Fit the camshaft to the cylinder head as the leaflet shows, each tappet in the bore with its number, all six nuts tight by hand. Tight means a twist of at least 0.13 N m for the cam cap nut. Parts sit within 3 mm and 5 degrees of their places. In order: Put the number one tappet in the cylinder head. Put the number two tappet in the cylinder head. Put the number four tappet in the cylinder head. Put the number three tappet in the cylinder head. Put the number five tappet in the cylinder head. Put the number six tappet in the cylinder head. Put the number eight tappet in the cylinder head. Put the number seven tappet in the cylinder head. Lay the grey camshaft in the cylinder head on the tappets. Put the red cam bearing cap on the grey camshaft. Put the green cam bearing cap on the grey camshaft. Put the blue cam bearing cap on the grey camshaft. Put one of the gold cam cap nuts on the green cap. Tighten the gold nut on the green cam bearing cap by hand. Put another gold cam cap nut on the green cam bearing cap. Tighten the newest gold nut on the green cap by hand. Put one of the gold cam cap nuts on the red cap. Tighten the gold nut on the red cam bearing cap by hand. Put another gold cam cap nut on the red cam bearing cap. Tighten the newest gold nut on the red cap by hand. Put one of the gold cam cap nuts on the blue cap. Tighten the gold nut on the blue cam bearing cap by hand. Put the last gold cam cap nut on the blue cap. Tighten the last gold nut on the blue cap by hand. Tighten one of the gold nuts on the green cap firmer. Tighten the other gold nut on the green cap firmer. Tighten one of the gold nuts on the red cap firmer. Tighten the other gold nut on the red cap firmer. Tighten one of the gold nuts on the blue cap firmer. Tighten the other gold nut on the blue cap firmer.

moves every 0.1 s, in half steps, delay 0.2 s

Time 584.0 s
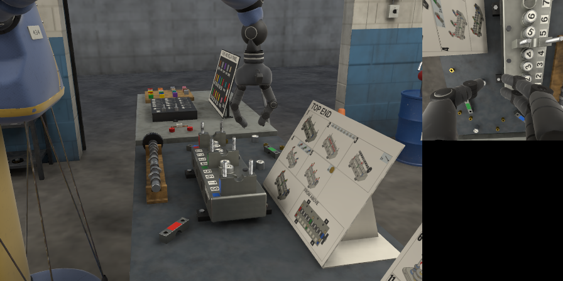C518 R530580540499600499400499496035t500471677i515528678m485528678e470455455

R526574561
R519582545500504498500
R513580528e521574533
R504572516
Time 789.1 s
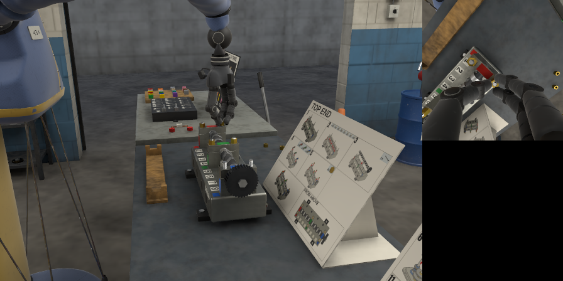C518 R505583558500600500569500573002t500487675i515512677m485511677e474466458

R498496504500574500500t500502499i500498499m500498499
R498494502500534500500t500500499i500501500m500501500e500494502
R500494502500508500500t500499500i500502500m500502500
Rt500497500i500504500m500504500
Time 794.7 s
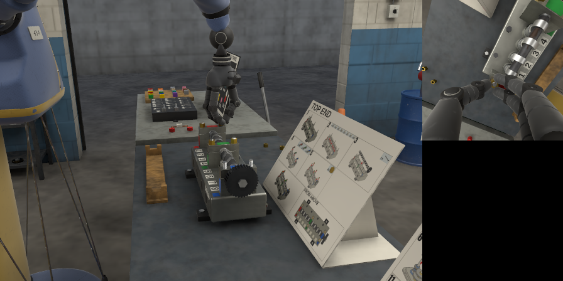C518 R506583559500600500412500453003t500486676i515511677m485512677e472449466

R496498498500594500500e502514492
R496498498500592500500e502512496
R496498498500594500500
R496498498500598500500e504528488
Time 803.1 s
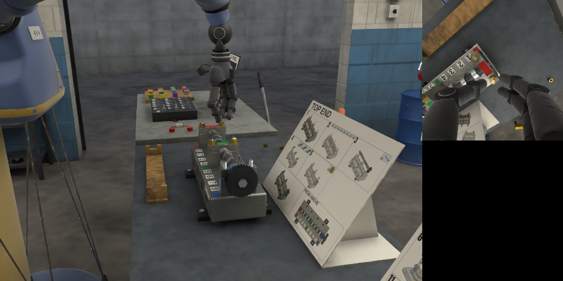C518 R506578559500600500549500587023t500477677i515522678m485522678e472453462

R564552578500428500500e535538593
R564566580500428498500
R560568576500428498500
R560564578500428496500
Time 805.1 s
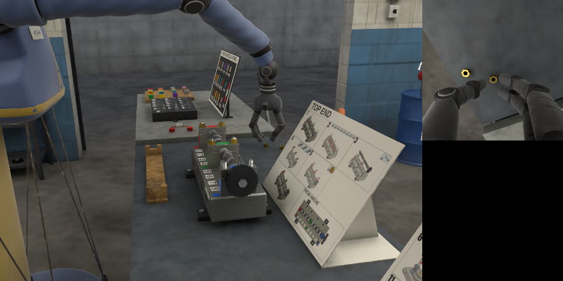C518 R551616614500600500405500530024t500476677i515523678m485523678e482482540

R502524498
R500524500
R500516500
R498508500
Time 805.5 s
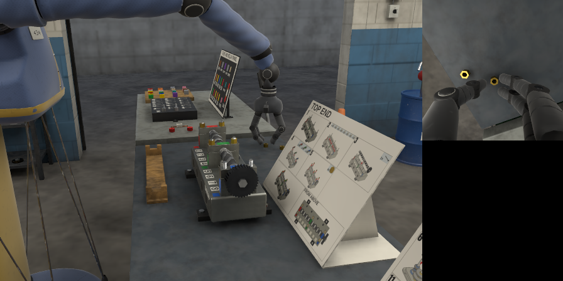C518 R552620614500600500405500530024t500476677i515523678m485523678e482485541

hold
hold
Rt500505500i500495500m500495500
hold
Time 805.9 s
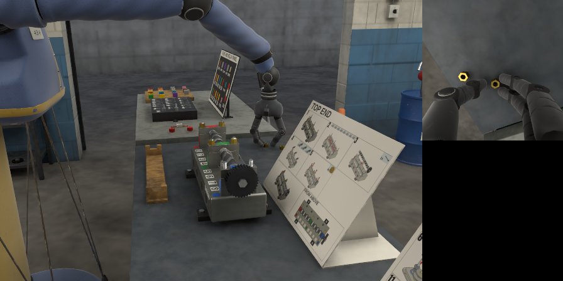C518 R552622614500600500405500530024t500476677i515523678m485523678e482487541

Rt500505500i500495500m500495500
Rt500505500i500495500m500494500
Rt500505500i500495500m500494500
Rt500501500i500499500m500499500
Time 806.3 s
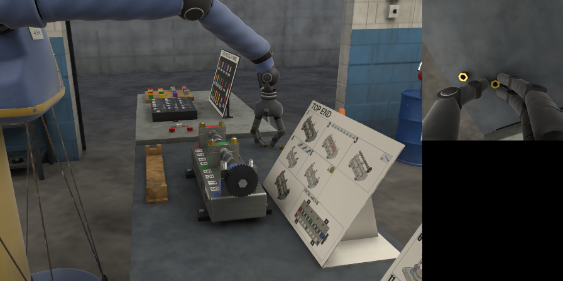C518 R552622614500600500405500530015t500481677i515518678m485518678e482487541

Rt500504499i500497499m500497499
Rt500506497i500495498m500495498
R498492500t500508497i500494498m500493498
R496472496500498500500
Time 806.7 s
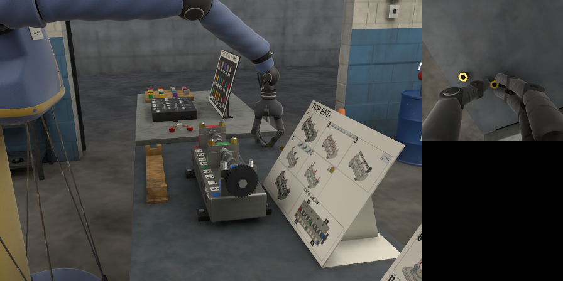C518 R552622614500600500405500530009t500484677i515515678m485515678e482487541

R493454482500492500500
R489446452500480500500t500506498i500495498
R484448428500470500500e510458422
R481458413500464500500e509468408
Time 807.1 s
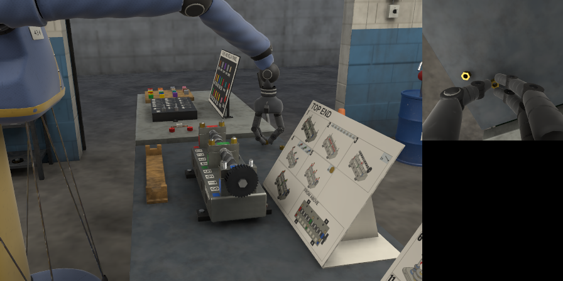C518 R552618612500600500404500528004t500486676i515513677m485512678e483483538

R481468409500462502500e503464412
R483470408500460502500e500460418
R481470411500460502500e499480414
R481468411500462500500e497486410
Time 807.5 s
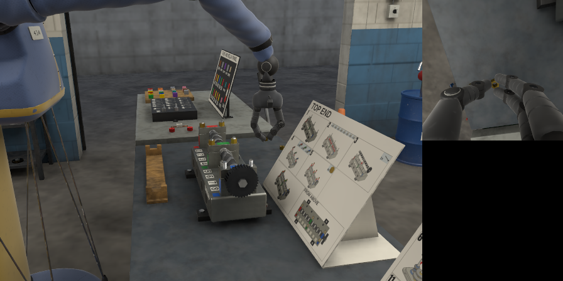C518 R549609594501600500400501503004t500487676i515513677m485512678e484472518

R479470409498462500500
R481468411498462500500e488474420
R481468411500462502500e485486412
R481470409500462502500e484486416
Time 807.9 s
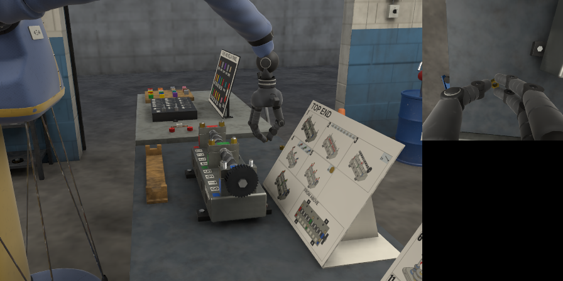C518 R545603575501600500403501475004t500487676i515513677m485512678e483465498

R481468409498462502500e480484419
R479470411498462500500e480496419
R481470409498462500500e476492419
R481470411500462500500e472490419
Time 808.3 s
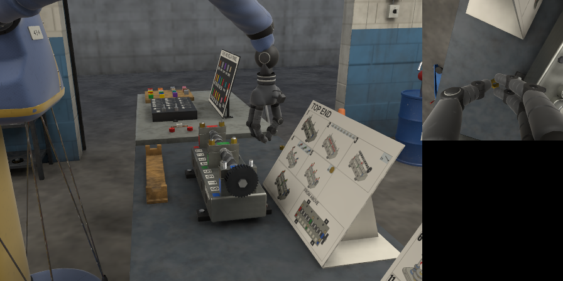C518 R542597555500600500414501449004t500487676i515513677m485512678e479460478

R479470411500462502500e472502419
R477470411498462502500e468498421
R477468411498462500500
R473470413498462500500e462498423
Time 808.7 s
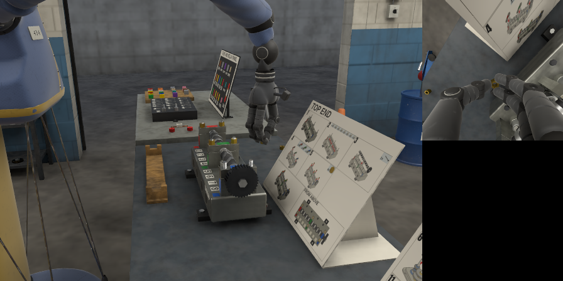C518 R538592536500600501432501427004t500487676i515513677m485512678e472458459

R469470413498462500500e460506421
R465470413498462500500
R463470415498462502500
R460470419498462502500
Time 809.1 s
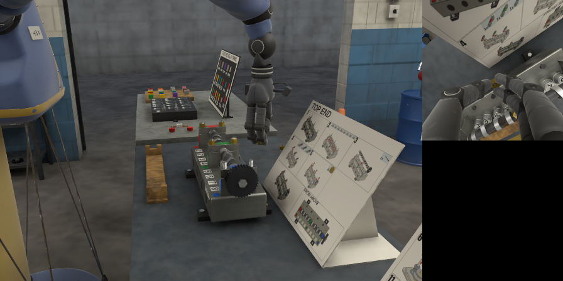C518 R533586516501600500455501411004t500487676i515513677m485512678e463456442

R456470421500462500500
R454468419500462500500
R450468419498462502500e442486438
R448470420498462502500e440486442
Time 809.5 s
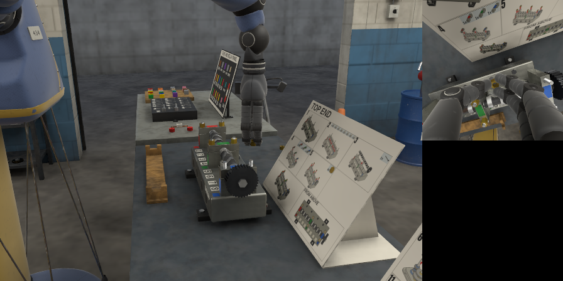C518 R525580498501600500482501402004t500487676i515513677m485512678e452452426

R446470424498462500500e434490438
R444472426498462500500e432498438
R446480432498466502500e438504444
R454500441498472502500e453514455
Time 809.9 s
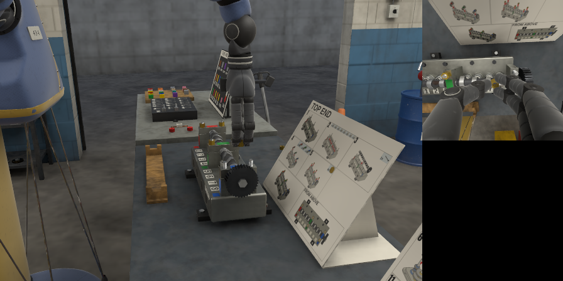C518 R514574481501600500510500401004t500487676i515513677m485512678e437449412

R467516459498480502500e469518469
R481526479498488502500e490524484
R494522494e500528490
R498512502e504522494
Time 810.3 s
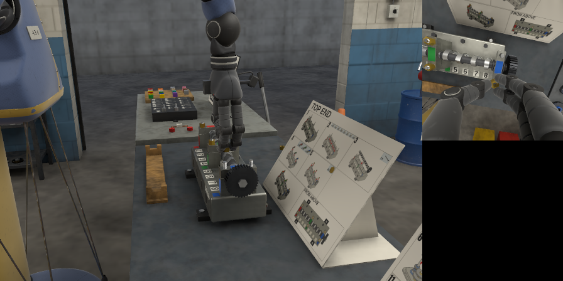C518 R505574468500600500531500405004t500487676i515513677m485512678e426451401

Re500508498
hold
Rm500494497
Rm500495498
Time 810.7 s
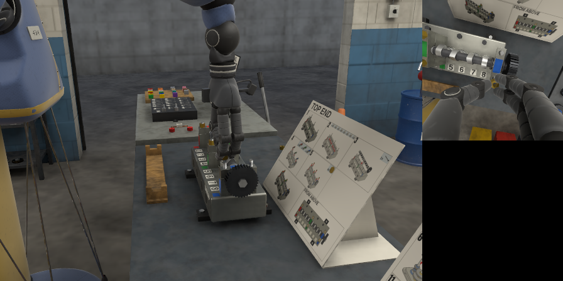C518 R505577467500600500533500406004t500487676i515513677m485512678e426455400

R498502502
R498506500
R498508500
R498506502
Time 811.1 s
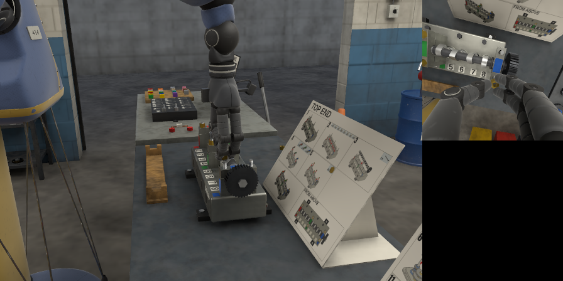C518 R504578467500600500533500406004t500487676i515513677m485512678e426455400

R496506502
R496508502
R496508502
R498508502
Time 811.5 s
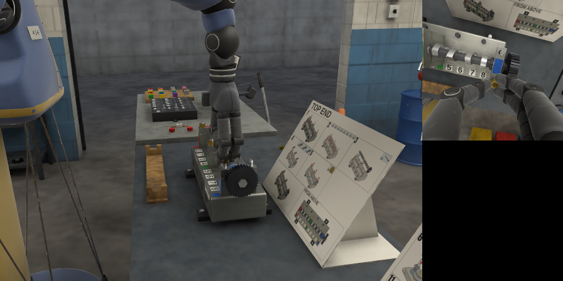C518 R504580467500600500533500406004t500487676i515513677m485512678e427456400

R498508502
R496508502
R498506502
R496506502
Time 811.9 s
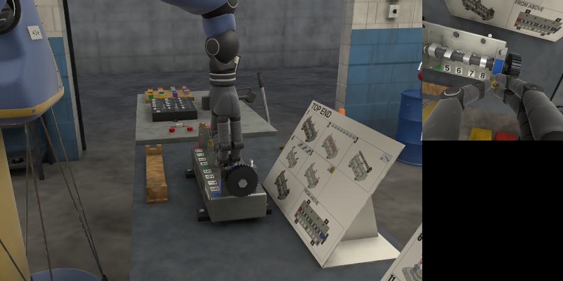C518 R504582467500600500533500406004t500487676i515513677m485512678e427457400

R496496502
hold
hold
hold
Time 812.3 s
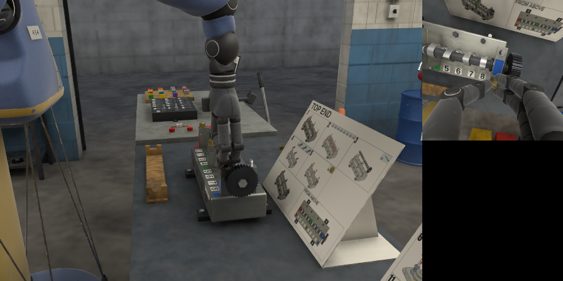C518 R505583467500600500533500406003t500487676i515514677m485512677e427457400

hold
R500496502500542500500
R500494502500582500500
R502494500500600500500e500512496
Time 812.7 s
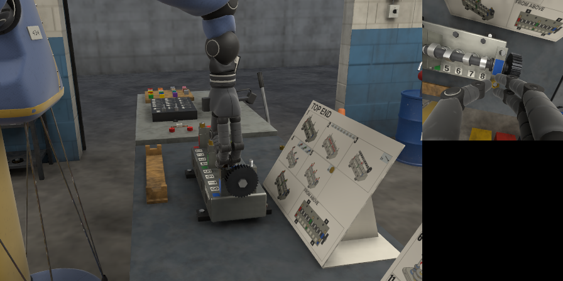C518 R505583467500600500531500405003t500487676i515513677m485512678e427457400

R500496500500602500500
R500494500500602500500
R500494498500602500500e498514494
R500496498500602500500
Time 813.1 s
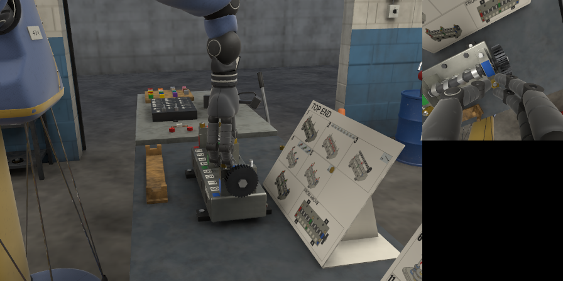C518 R505583467500600500460500409003t500486676i515513677m485511678e428460400

R498496498500602500500
R498494498500602500500e498514494
R498494498500600500500
R496494498500600500500e498512496
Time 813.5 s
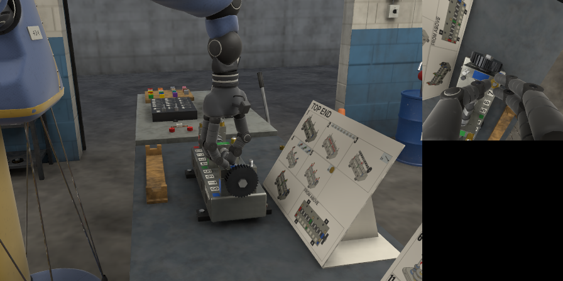C518 R506583466500600500408500460004t500486676i515512677m485511677e427463399

R496494498500600500500
R496494498500600500500e498510496
R494494498500600500500
R494494498500598500500
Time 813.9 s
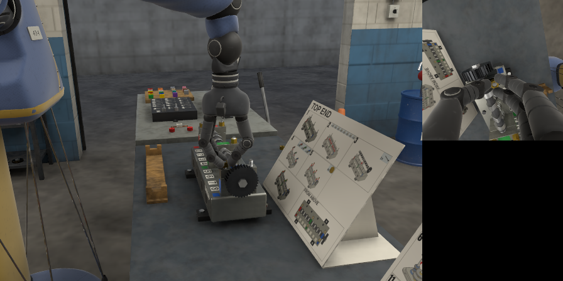C518 R506583465500600500405500532004t500486676i515512677m485511677e427465398

R494494498500596500500e498512496
R492494500500596500500
R492494500500596500500
R492494500502596502500e498512496
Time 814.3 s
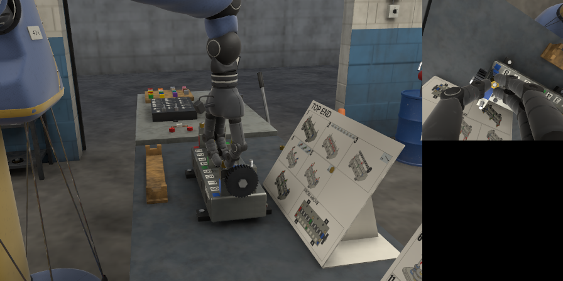C518 R506583465500600500450501587004t500486676i515513677m485512678e426467397

R492494502502596500500e498506498
R492494502500596500500e498510496
R492494504500596500500t500507497i500496499e500512498
R494494504502598500500e500512498
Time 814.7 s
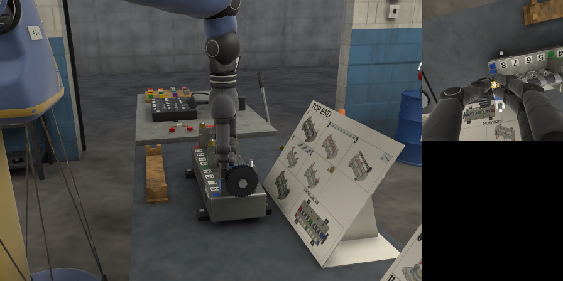C518 R505583465500600500518500598004t500487676i515513677m485512678e425469396

R494494504502598500500
R494494504500596500500e500508498
R496494506500596500500
R498494506500596500500
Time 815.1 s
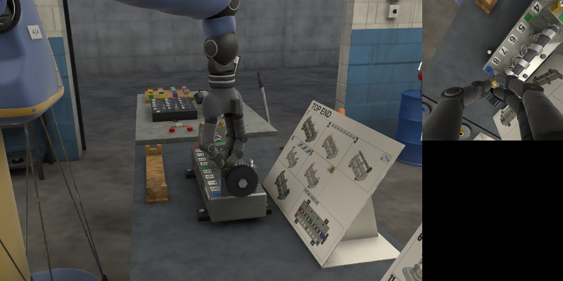C518 R504583465500600500578500562003t500487676i515513678m485512678e425471395

R498494504502596500500e500506500
R498494504502596500500t500506498
R498494504500594500500t500505498
R500494504500566500500t500502499i500498499m500498499e500504498
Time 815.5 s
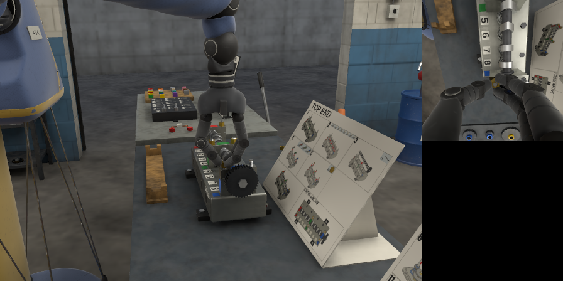C518 R504583466500600500600500497003t500487676i515513678m485512678e425472395

R500490502500528498500t500499500i500501500m500501500e500488502
R500490500t500498500i500502500m500502500
Rt500498500i500504500m500504500
Rt500497499i500505500m500505500
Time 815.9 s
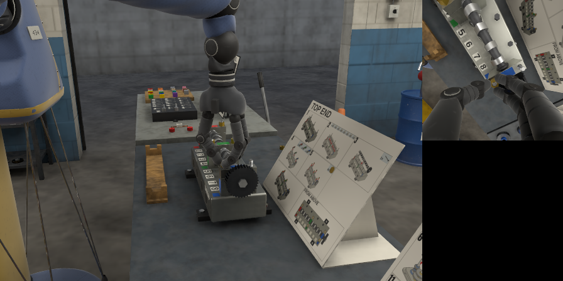C518 R504582466500600500591500459006t500485676i515514678m485513678e425472396

Rt500496500i500505500m500505500
Rt500496500i500503500m500504500
R498496502500498500500t500497501
R496496502500468500500
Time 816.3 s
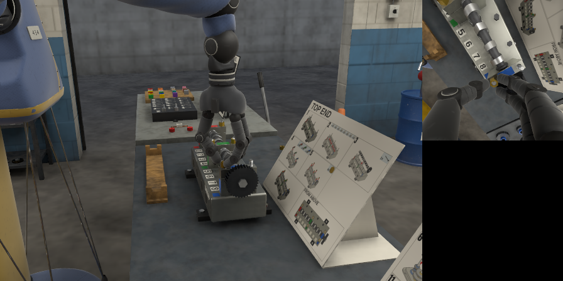C518 R504582466500600500592500460014t500482676i515519678m485518678e425471396

R496496502500430500500e500494502
R498496500500408500500t500499500
R500496500498402500500
R498498498498402500500m500502501e502496502
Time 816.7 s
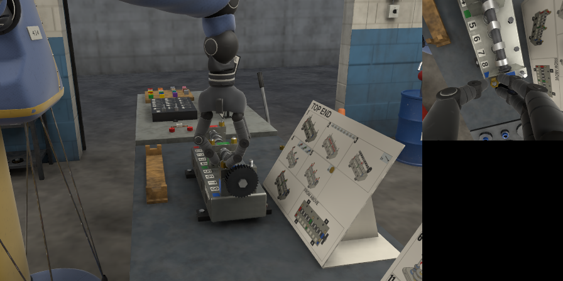C518 R504582466500600500600500492017t500480677i515519678m485518677e425471396

R498498500500402500500
R498496500500402500500
R498498500498402500500e502494502
R500496502498402500500
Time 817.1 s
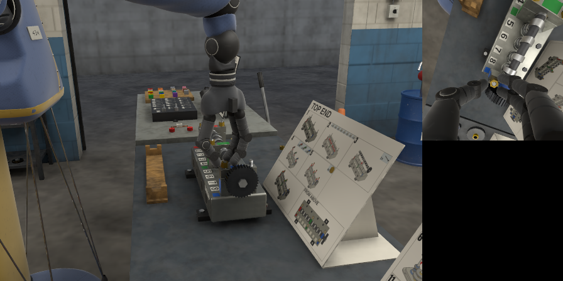C518 R504582465500600500580500560018t500479677i515519678m485520678e425469396

R500496502500402500500e502488504
R500496502500402500500
R500496502500402498500
R500496502500404498500e502492504
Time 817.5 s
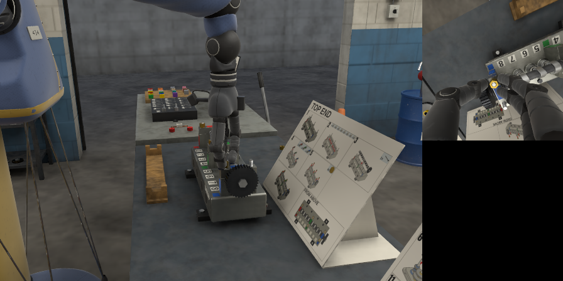C518 R505582465499600500521500598018t500479677i515519678m485520678e426467397

R500498502498404500500
R502496504498402498500
R504500506500402500500e504494504
R500500504500402500500
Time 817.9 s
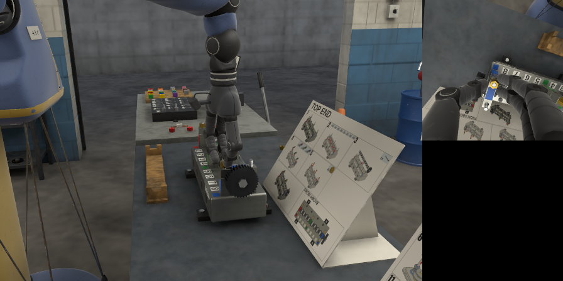C518 R505581465500600500452500588018t500480676i515519678m485520678e426465397

R498498504500402500500t500497501
R498498504500402500500e502494502
R498496504500402498500
R498494506500402498500t500500501e502490504
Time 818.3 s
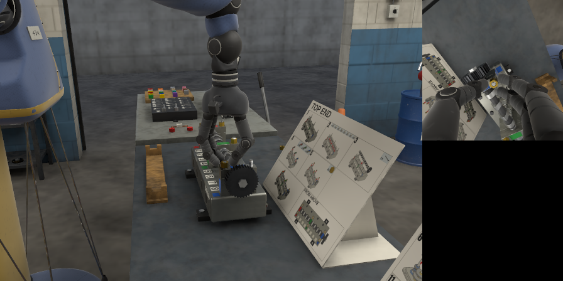C518 R506582466499600500406499534018t500479676i515519678m485520678e427463398

R496496506500402500500t500501500
R496496504498402500500t500501500e504488506
R496498504498404498500
R498496504500404498500e500488504
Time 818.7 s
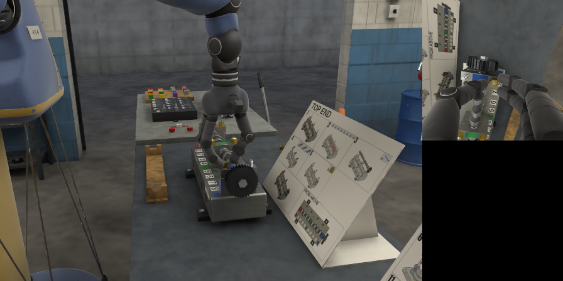C518 R506582466499600500407499463019t500479677i515519678m485520678e427461399

R496496502500402500500
R494496502500402500500
R494496504500402500500e502490504
R496496502500404500500
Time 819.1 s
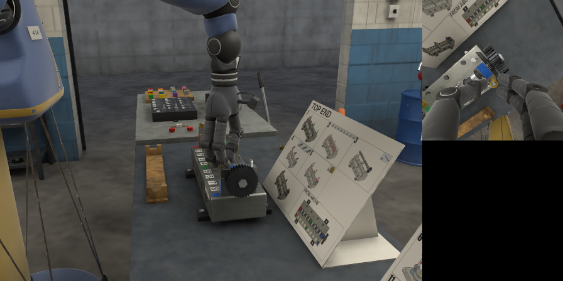C518 R505582466500600500454500411018t500479677i515519678m485520678e427458400

R498498504500422498500t500506500i500496501m500495500
R496504502500458500500
Rt500506500i500495500m500494500e502512498
R498498502t500502499i500498499m500498499
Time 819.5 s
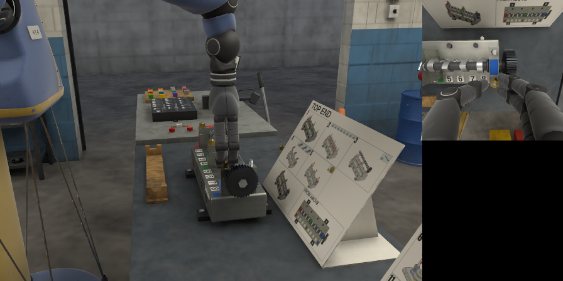C518 R505582467500600500513500401014t500482677i515518678m485518678e427456401

Rt500505498i500496498m500496498
hold
Rm500497499
R498496502500518498500t500505498i500496499
R500496502500556498500m500497499
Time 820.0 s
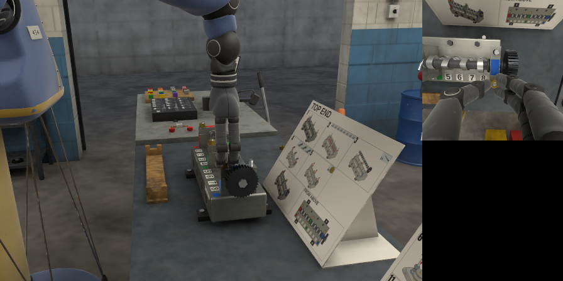C518 R505583467499600500515500401006t500486676i515514677m485514677e428457401

R500496502500586500500i500496499
R502496502500596500500t500505498i500495499m500496499e504514500
R500496500500598500500t500506498
R500496500500598500500t500507497i500495498m500495499
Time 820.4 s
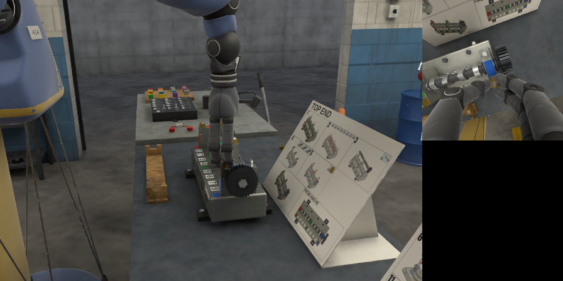C518 R505583467500600500471500404005t500486676i515514678m485513677e427459400

R500496498500598500500e502512498
R500496500500598500500i500495498m500496499
R498496500500598500500
R496496498502598500500e498514496
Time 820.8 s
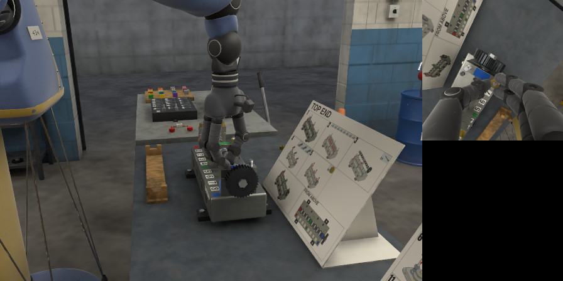C518 R506582466500600500415500447004t500486676i515513677m485512678e427461399

R496496498502598500500
R496496498500600500500
R496496498500600500500e500516496
R494496500500598500500
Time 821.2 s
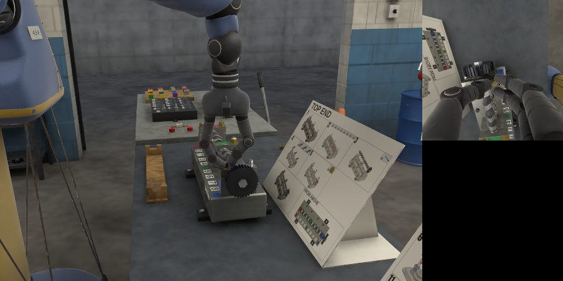C518 R506583466500600500401500516004t500486676i515512677m485512678e427464398

R494496500500598500500e498512496
R494496500500598500500
R494496500502598500500e498514496
R494496500502598500500
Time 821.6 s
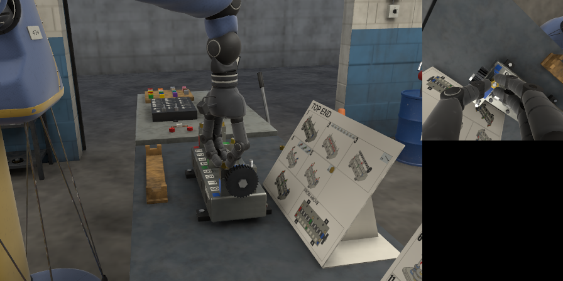C518 R506583465500600500437501578004t500486676i515512677m485512678e426466397

R494496502502598500500e500512498
R494496502500598502500
R494496502500598502500e500510498
R494496504500598500500
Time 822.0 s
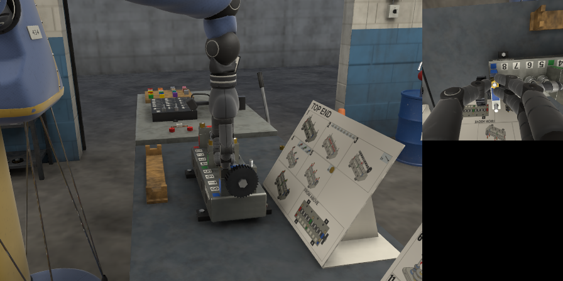C518 R505583465500600500504500600004t500486676i515512677m485512678e425468396

R494496504502598500500e496508496
R494496504502598500500
R496496504500598500500
R496496506500600500500e500510498
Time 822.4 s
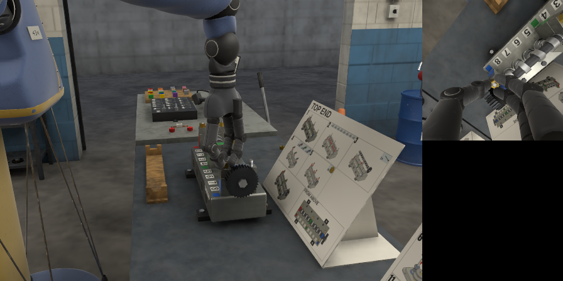C518 R504583465500600500569500572004t500487676i515513677m485512678e425470396

R496496506500600500500
R498496504500598500500
R498496504500598500500e500508498
R498496504500592498500t500505498i500497499
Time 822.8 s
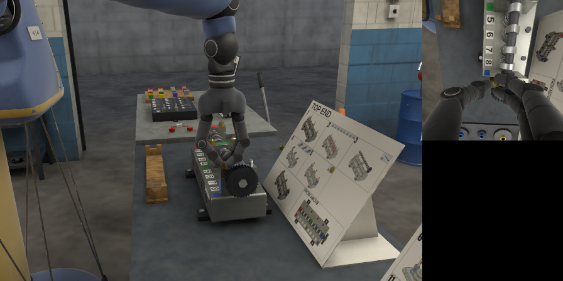C518 R504583466500600500600500508004t500487676i515513677m485513678e425472396

R500492504500558498500t500502500i500499500m500499500e500498500
R500490502502522500500t500499500i500501500m500501500e500488502
R500490500t500498500i500502500m500502500e500490502
Rt500497499i500504500m500504500
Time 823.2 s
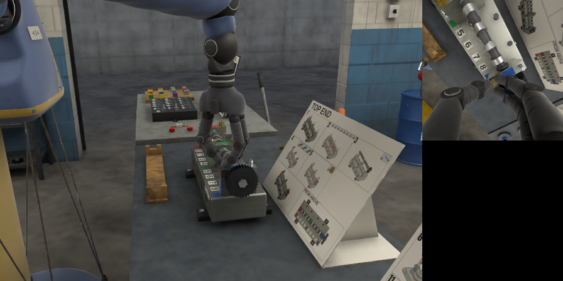C518 R504582466500600500590500457005t500486676i515513678m485513678e426472396

Rt500496500i500505500m500505500
Rm500505500
Rt500497500i500503500
R496496502498494500500t500498500
